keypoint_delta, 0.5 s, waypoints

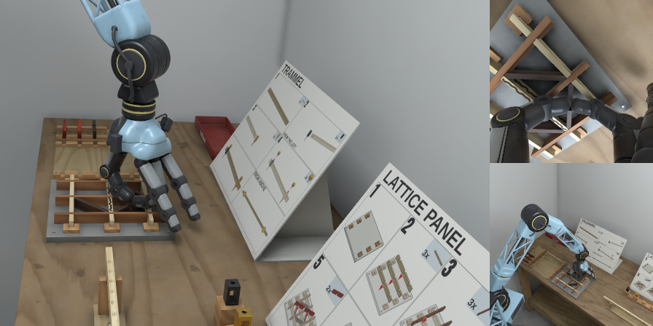R -150 550 1097, 0 100 0, 85 0 -52, 1, tips 0 -15 158, 30 118 163, 0 9 160, -30 119 162. Camera 569, 4 38 93, 99 -11 0

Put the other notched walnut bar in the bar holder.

R500475501504499498497500503t500507496i500488508m500490494r500488508
